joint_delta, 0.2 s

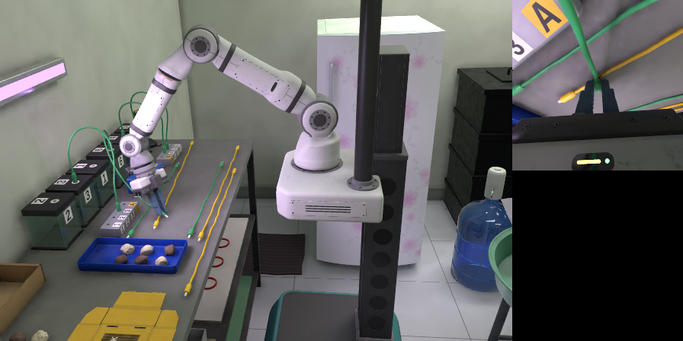R joints -12 49 97 16 51 25, 543 151 821, -31 15 -94, -43 -90 -1, 12. Torso joints 518. Base. Camera 7 1367 1518, 17 -90 -41, -99 -16 -5

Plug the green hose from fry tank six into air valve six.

R500500500500500500488 B500500500
